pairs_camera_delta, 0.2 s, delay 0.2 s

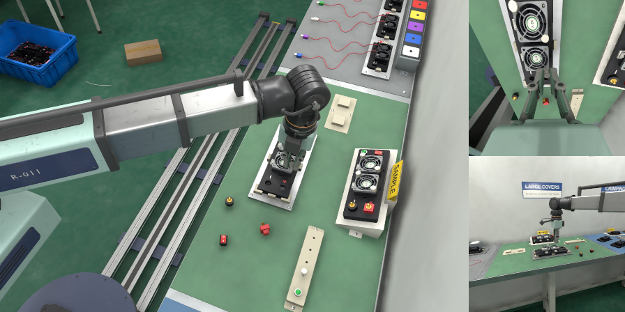R 134 13 894, 0 59 81, 93 30 -22, 10. Base. Camera 796, 0 -61 -79

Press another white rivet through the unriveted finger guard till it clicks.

position x=+0 y=+12 z=+16 grip=-10 | base forward=+0 left=+0 turn_left=+0.0
